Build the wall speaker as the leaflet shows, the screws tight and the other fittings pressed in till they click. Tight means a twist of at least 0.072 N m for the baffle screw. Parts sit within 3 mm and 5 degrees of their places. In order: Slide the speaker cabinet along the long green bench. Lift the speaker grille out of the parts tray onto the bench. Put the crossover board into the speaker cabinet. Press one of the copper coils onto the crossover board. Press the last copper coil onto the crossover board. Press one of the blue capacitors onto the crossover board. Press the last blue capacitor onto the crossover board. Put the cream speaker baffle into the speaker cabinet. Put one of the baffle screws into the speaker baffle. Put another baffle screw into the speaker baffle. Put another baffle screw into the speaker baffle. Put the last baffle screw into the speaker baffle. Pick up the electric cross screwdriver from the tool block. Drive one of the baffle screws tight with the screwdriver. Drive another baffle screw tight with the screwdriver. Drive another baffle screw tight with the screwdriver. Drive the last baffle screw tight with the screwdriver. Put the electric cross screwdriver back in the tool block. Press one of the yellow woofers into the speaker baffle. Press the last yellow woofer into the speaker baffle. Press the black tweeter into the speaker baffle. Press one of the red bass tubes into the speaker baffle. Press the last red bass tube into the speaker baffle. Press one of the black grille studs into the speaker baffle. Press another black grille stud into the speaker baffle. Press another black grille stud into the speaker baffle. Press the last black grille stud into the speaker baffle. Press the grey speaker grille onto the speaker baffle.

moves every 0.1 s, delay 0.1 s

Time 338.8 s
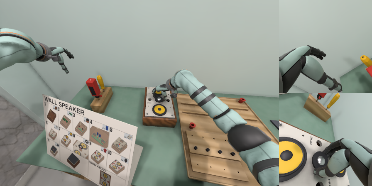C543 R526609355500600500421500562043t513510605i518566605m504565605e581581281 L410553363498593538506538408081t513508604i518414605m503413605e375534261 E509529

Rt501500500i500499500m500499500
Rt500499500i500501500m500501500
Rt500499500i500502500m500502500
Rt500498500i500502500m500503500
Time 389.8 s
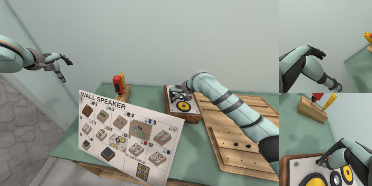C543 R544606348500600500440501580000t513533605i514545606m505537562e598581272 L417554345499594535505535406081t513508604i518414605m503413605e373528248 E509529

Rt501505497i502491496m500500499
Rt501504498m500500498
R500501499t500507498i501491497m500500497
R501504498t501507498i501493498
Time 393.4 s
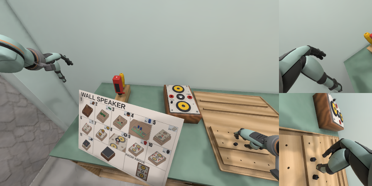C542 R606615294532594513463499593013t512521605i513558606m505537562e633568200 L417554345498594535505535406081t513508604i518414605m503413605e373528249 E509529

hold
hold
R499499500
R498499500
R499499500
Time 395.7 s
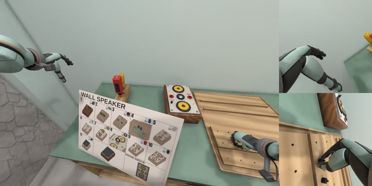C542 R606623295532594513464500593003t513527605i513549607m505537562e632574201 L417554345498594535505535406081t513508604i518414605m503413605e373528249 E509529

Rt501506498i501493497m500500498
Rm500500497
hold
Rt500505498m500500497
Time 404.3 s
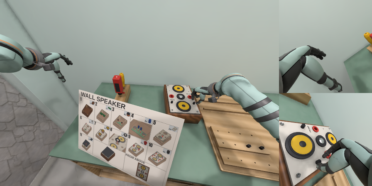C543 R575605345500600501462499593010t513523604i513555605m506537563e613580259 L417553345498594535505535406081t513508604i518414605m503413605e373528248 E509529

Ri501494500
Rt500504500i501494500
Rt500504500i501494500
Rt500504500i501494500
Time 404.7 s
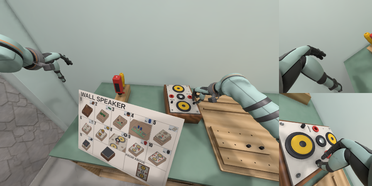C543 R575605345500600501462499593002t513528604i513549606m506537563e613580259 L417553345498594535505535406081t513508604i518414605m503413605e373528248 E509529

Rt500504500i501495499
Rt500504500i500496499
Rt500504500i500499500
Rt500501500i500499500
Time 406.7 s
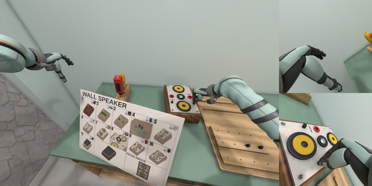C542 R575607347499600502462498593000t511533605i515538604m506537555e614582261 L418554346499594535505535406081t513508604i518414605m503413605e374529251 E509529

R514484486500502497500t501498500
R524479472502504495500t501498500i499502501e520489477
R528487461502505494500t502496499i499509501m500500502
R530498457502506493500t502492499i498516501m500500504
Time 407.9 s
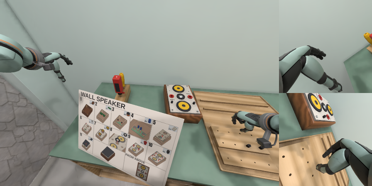C543 R608607305526597505482499598013t513521605i513557606m506537562e634565213 L417553345499594535505535406081t513508604i518414605m503413605e373528249 E509529

R521516472501504494500e497505470
R513517482e496512482
R507511491500501498500
hold
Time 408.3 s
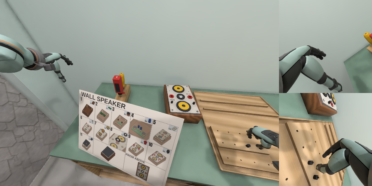C542 R618614293533594505488499599013t513521605i513557606m506537562e633566199 L417553345498594535505535406081t513508604i518414605m503413605e373528249 E509529

hold
hold
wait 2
R499499499
hold
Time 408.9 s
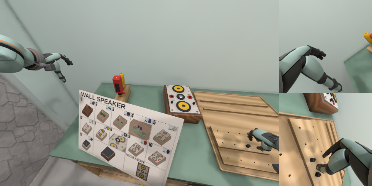C542 R619615292534594505488499599013t513521605i513557606m506537562e633567198 L417553345498594535505535406081t513508604i518414605m503413605e373528249 E509529

hold
hold
R500507500499500501500
R499515501
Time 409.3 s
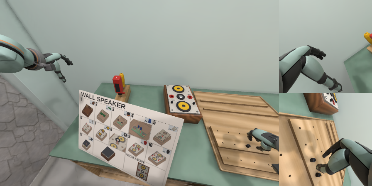C542 R618616292534594505488499599013t513521605i513557606m506537562e633567198 L417553345498594535505535406081t513508604i518414605m503413605e373528249 E509529

R499516500
R500514499
R500508499
hold
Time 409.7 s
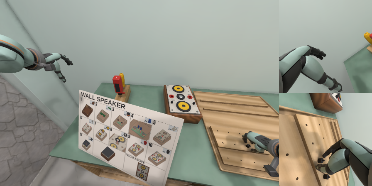C542 R618623293533594504488500599013t513521605i513557606m506537562e632572199 L417553345498594535505535406081t513508604i518414605m503413605e373528249 E509529

hold
Rt500503500i500496500
R500498499t500506500i500494500
R501498499i500494500
Rt500505500i501494500
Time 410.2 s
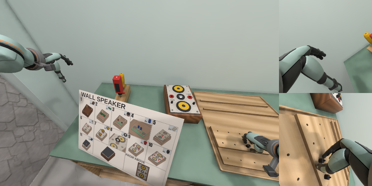C542 R618623293533594504488500599009t513523605i513554606m506537562e632573199 L417553345498594535505535406081t513508604i518414605m503413605e373528249 E509529

R500498499t500505500i501494500
Rt500504500i501494500
Rt500501500i500496499
Rt500505498i501492497m500500499
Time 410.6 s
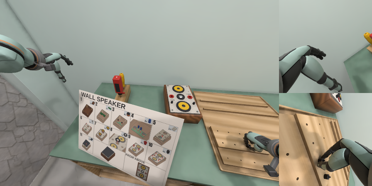C542 R618623293533594504488500599003t513528605i513549607m506537562e632572199 L417553345498594535505535406081t513508604i518414605m503413605e373528249 E509529

Ri501493497m500500497
hold
Rm500500497
Rm500500497
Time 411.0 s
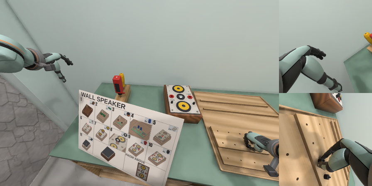C542 R618623293533594504488500599002t513528604i513548606m506537560e632572199 L417553345498594535505535406081t513508604i518414605m503413605e373528249 E509529

hold
hold
R500494499
R500489499
R499486498
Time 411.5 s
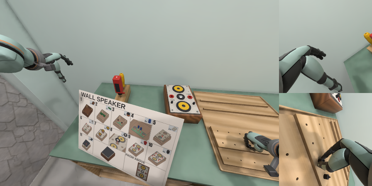C542 R618622293533594504488500599002t513528604i513548606m506537557e632572199 L417553345498594535505535406081t513508604i518414605m503413605e373528249 E509529

R500484499
R500489499
hold
hold
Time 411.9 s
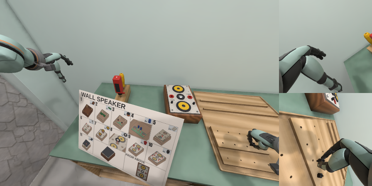C542 R618617293533594504488500599002t513528604i513548606m506537557e633568199 L417553345498594535505535406081t513508604i518414605m503413605e373528249 E509529

R495489505
R489479512
R481476522500498500500
R473478531500497500500e502501542
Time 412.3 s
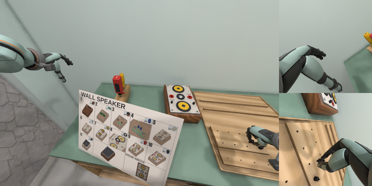C542 R616613295533594504488500599002t513528604i513548606m506537557e634565203 L417553345498594535505535406081t513508604i518414605m503413605e373528249 E509529

R469480535500497500500e497514550
R467482537500496500500e493520552
R466482538500496500500e488520555
R466481539501496500500
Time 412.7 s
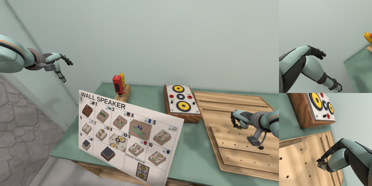C542 R603605310534594505483501599002t513528604i513548606m506537557e633569223 L417554345498594535505535406081t513508604i518414605m503413605e373528249 E509529

R466482539501496501500
R466483538501496501500
R466485538501496500500t502506498i501495498m500500499
R466486538501496500500
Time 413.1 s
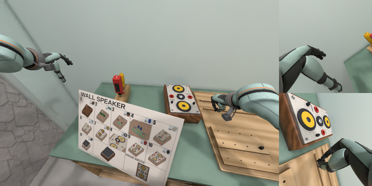C543 R588598328533594506478501597002t513528604i513548606m506537557e624574247 L417553345498594535505535406081t513508604i518414605m503413605e373528249 E509529

R466488539501497501500
R466490539501497501500
R466492539502496500500
R466494539502496500500
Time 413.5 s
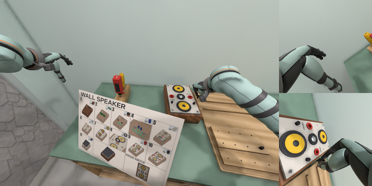C543 R572593346533594508473502596002t514528604i513548605m506537556e610574266 L417553345498594535505535406081t513508604i518414605m503413605e373528249 E509529

R466498539501496501500
R467502539501496501500
R468507538502496501500
R471512535502497501500t500505499
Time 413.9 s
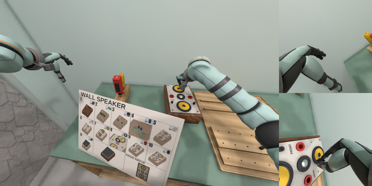C543 R556593363532594510467502594002t514528604i513548605m506537556e592571280 L417553345498594535505535406081t513508604i518414605m503413605e373528248 E509529

R480517525502498500500
R489519514
R496513505501499501500
R501504500
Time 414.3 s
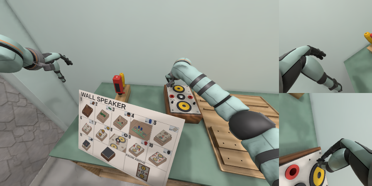C543 R546600375532594512464501593002t513528604i514548605m506537556e578570285 L417553345499594535505535406081t513508604i518414605m503413605e373528248 E509529

hold
hold
hold
hold
hold
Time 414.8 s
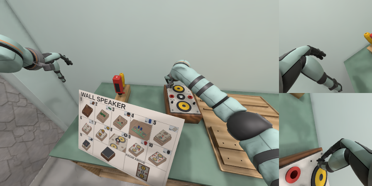C543 R546601376532594512463500593002t513528604i514548605m506537556e577571285 L417553345499594535505535406081t513508604i518414605m503413605e373528248 E509529

R502498498
hold
hold
hold
R500505499500500499500
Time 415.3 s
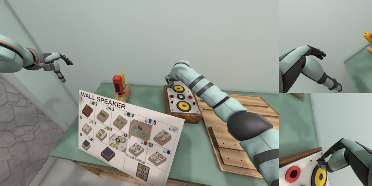C543 R546601376531594512463500593002t513528604i514548605m506537556e577571285 L417553345499594535505535406081t513508604i518414605m503413605e373528248 E509529

R500510499500500497500
R500509498
R500507498
hold
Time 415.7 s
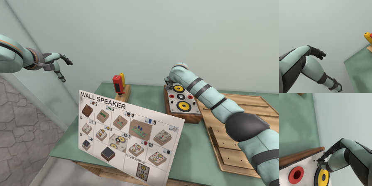C543 R546605376534593512463502593002t513528604i514548605m506537556e576572285 L417553345499594535505535406081t513508604i518414605m503413605e373528248 E509529

hold
hold
hold
R501500499
R501502499
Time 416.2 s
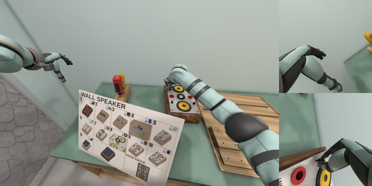C543 R546606376534593512463501593002t513528604i514548605m506537556e576573285 L417553345499594535505535406081t513508604i518414605m503413605e373528248 E509529

R501503498
R501503498
R501502498
hold
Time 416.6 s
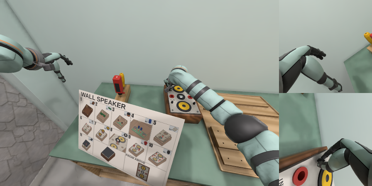C543 R546608376534593512463501593002t513528604i514548605m506537556e576574285 L417553345499594535505535406081t513508604i518414605m503413605e373528248 E509529

hold
hold
Rt500503499i500497499
Rt500501500i500500501
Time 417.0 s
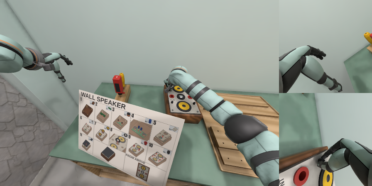C543 R546608376534593512463501593002t513528604i514548605m506537556e576574285 L417553345499594535505535406081t513508604i518414605m503413605e373528248 E509529

Rt500499500i500501500
Rt500498500i500501499
Rt500497500i500502499
Rt500497500i500503500
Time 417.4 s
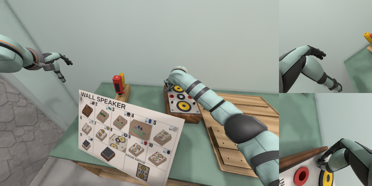C543 R546608376534593512463501593005t513526604i513550605m506537556e576574285 L417553345499594535505535406081t513508604i518414605m503413605e373528248 E509529

Rt500497500i499504500
Ri500504500m500499502
Rt500499500i500503500m500499503
Ri500502500m500499503
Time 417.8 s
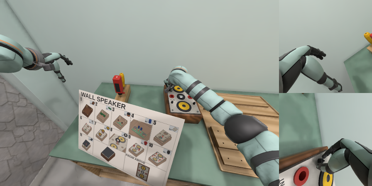C543 R546608376534593512463501593010t513523604i513554605m506536557e576574285 L417553345499594535505535406081t513508604i518414605m503413605e373528248 E509529

R501497499499500503500
R502495499497500509500m499500502
R503494499496500514500
R504494499495500515500m500500502
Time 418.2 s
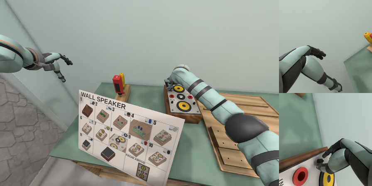C543 R546607376525596509463501593010t513523604i513556605m505535560e577573285 L417553345499594535505535406081t513508604i518414605m503413605e373528248 E509529

R504494498495500515500
R503493498495500515500m500501501
R503495499497500512500m500501501
R502497499499500506500
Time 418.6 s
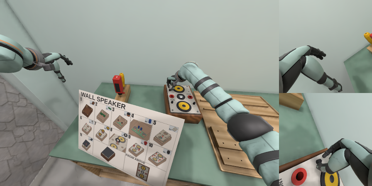C543 R547605375503600501463500593010t513523604i513556605m505536561e578572285 L417553345499594535505535406081t513508604i518414605m503413605e373528248 E509529

R501498498
hold
hold
Rt500505500i500496500
hold
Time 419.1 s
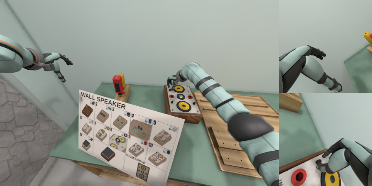C543 R547605375500600501463499593011t513523604i513556605m506536562e578572285 L417553345499594535505535406081t513508604i518414605m503413605e373528248 E509529

Rt500505500i500495500
Rt499504500i500495500
Rt500504500i501495500
Rt500504500i501495500
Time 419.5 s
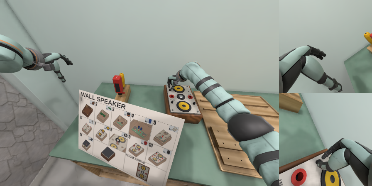C543 R547605375500600501463499593003t513528604i513550605m506536562e578572285 L417553345499594535505535406081t513508604i518414605m503413605e373528248 E509529

Rt500505500i500495500
Rt500505500i500495500
Rt500505500
Rt500503498i501495498
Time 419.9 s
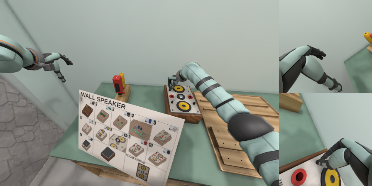C543 R547605375500600501463499593000t513533605i514545606m506536562e578572285 L417553345499594535505535406081t513508604i518414605m503413605e373528248 E509529

Rt500506497i501493497m500500499
Rm500500498
Rt501507498i501493498m500500497
hold
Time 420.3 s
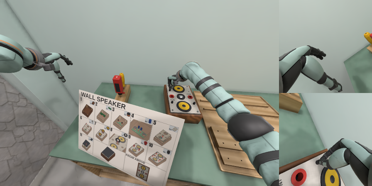C543 R547605376500600501463499593000t512536604i514542605m506536561e578572285 L417553345499594535505535406081t513508604i518414605m503413605e373528248 E509529

Rm500500498
hold
R501502498
R501505498
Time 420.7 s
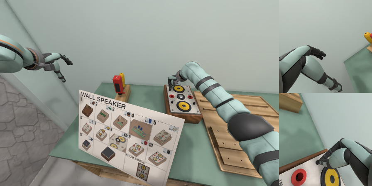C543 R547605376500600501463499593000t512535604i514542605m506536558e578572285 L417553345499594535505535406081t513508604i518414605m503413605e373528249 E509529

R502508499t501506498i501494498
R502511499
R503512499t501508498i501494498
R504514499t502510497i501493497m500500499
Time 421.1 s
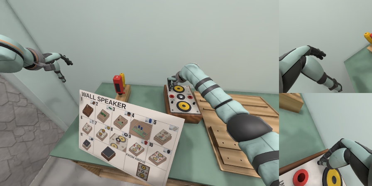C542 R546607376500600501463499593000t512535604i514540605m506536558e578573285 L417553345499594535505535406081t513508604i518414605m503413605e374528249 E509529

R504516500t502512497i501491497
Rt503514496i502490496m500501498
Rt503516495i502489495
Rt503518494i502488494m500500498
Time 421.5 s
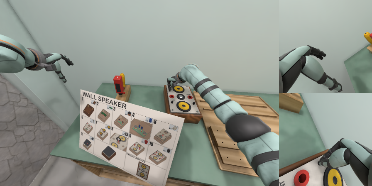C542 R546607377500600502463498593000t511533605i515539604m506537557e578574287 L418554346499594535505535406081t513508604i518414605m503413605e374529251 E509529

Rt503519494i502487494
R504515499t503520493i502486493m500500499
R504505500t503514495i501493496m500500501
R505493500t502500499i499506501m500500504
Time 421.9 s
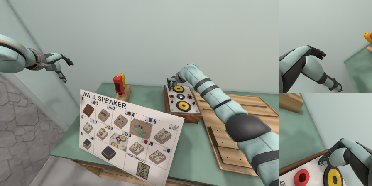C542 R546607377500600502463498593000t511535605i516538604m506537555e578574287 L418554346499594535505535406081t513508604i518414605m503413605e374529251 E509529

R514482490499504498500t502489499i497517501m500500505
R525474476500508497500t502487499i497520502m500500505
R532479464500511496500t501489500m500500504
R536489459499513496500m500500502
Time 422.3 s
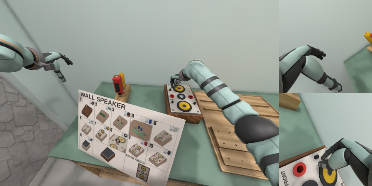C543 R552601370503600500468501595004t512528604i514551605m506537560e585573281 L418553344499594535505535406081t513508604i518414605m503413605e373528248 E509529

R537496459498513496500
R537500461498514496500
R538502461498514495500
R539502460498513495500e533496471
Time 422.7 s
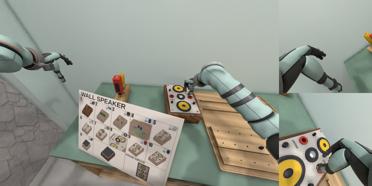C543 R568599354509600499488502599013t513522605i513558605m506537562e603577271 L417553345499594535505535406081t513508604i518414605m503413605e373528249 E509529

R538501460498513496500
R538502460498514496500
R538503460499514495500
R537504461499514495500
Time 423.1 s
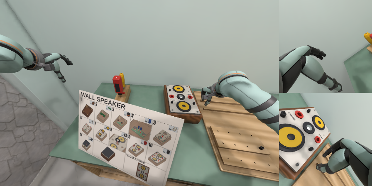C542 R585600337515599495509504600013t512522605i513558605m506537562e617575257 L417553345499594535505535406081t513508604i518414605m503413605e373528249 E509529

R537505461498514495500
R538505461498514495500
R538505461498514496500
R538506460498514496500
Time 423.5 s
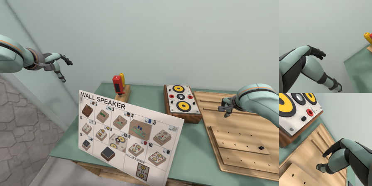C542 R601603320520597490530504595013t512522605i513558605m506537562e627570241 L417553345499594535505535406081t513508604i518414605m503413605e373528249 E509529

R537507460499513495500
R537507461499513495500
R536509462498514495500
R534512464498513496500
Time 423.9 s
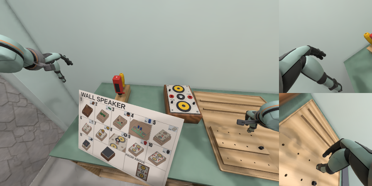C542 R618606303524596484549502587013t512522605i513558605m506537562e633560224 L417553345499594535505535406081t513508604i518414605m503413605e373528249 E509529

R527516472499510497500
R517518481499506497500e501500489
R509512490499503498500e500508497
hold
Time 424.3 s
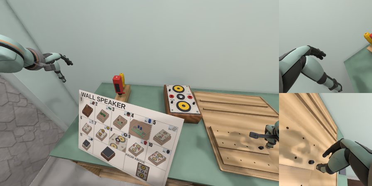C542 R630613291526594479561501579013t512522605i513558605m506537562e635552215 L417553345498594535505535406081t513508604i518414605m503413605e373528249 E509529

R500499498
hold
R500499499
R500504500501500500500
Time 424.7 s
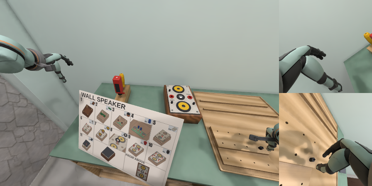C542 R631615290527594478562501578013t512522605i513558605m506537562e635553215 L417554345498594535505535406081t513508604i518414605m503413605e373528249 E509529

R499510500
R499512499
R499511499
R500510499
